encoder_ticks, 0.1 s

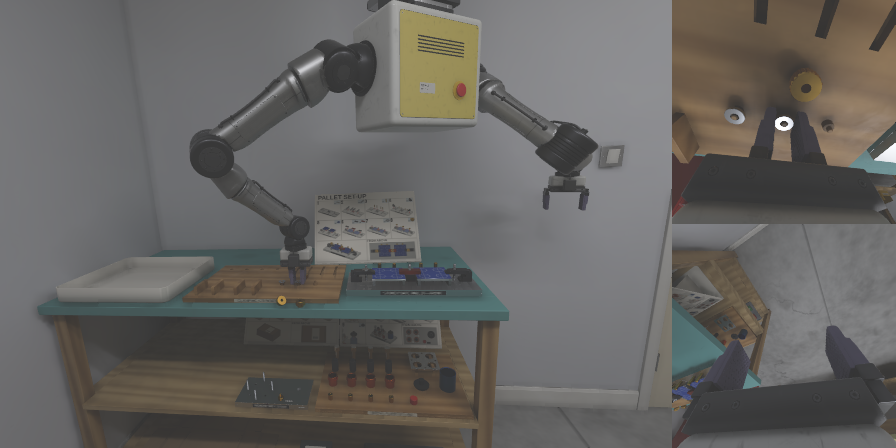R joints -54 0 72 113 51 -90 -11, -119 -560 1037, 1 0 -100, -76 -65 -1, 94. L joints 29 58 -100 107 27 -51 44, 206 309 855, 0 0 -100, -55 -83 0, 21. Torso joints 759. Base. Camera -714 638 1228, 87 -45 -20, -47 -88 -4
1435,2047,2869,3336,2624,1021,1917,94,2373,2705,914,3271,2353,1471,2550,21,759,0,0,2048

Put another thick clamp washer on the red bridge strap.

1435,2047,2869,3336,2624,1022,1917,94,2377,2716,915,3291,2355,1461,2550,0,759,0,0,2048
